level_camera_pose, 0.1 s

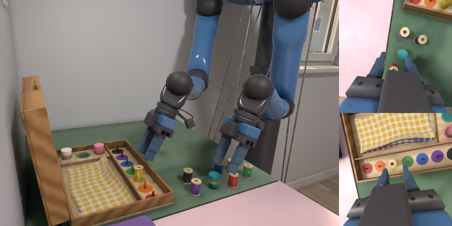R -52 328 683, -39 89 -22, -47 1 88, 38. L 170 327 636, -33 93 -18, -47 0 88, 50. Base. Camera 410, 1 29 96, 100 -5 0
R487582421461589478453501588038 L543582409467593482453500588050 B500500500

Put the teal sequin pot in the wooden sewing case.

R487581421461589479453500588038
